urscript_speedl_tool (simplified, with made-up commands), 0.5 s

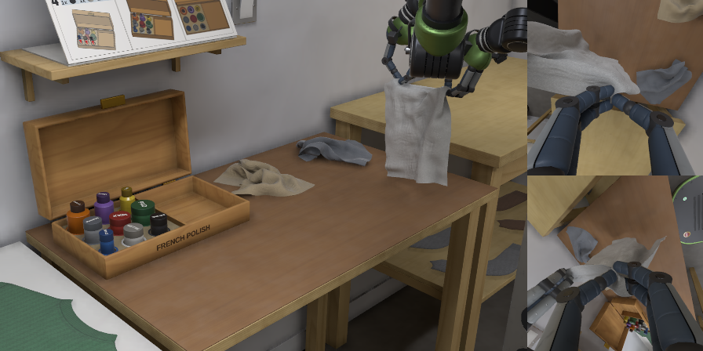R 444 433 1563, -36 88 31, 29 42 -86, 0, tips 0 -5 141, 12 6 144, -12 6 144. L 350 434 1676, 0 100 -1, -79 1 61, 0, tips 0 4 141, 12 -9 145, -12 -10 145. Base. Camera 1527, 0 39 92, 100 -1 0

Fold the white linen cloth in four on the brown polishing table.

right: speedl(in_tool([0.000, 0.000, 0.000, 0.00, 0.00, 0.00]), a=5)
right: rq_move(255)
right: set_thumb([0.000, 0.000, 0.000])
right: set_index([0.000, 0.000, 0.000])
right: set_middle([0.000, 0.000, 0.000])
left: speedl(in_tool([0.000, 0.000, 0.000, 0.00, 0.00, 0.00]), a=5)
left: rq_move(255)
left: set_thumb([0.000, 0.000, 0.000])
left: set_index([0.000, 0.000, 0.000])
left: set_middle([0.000, 0.000, 0.000])
set_base([0.000, 0.000, 0.000])
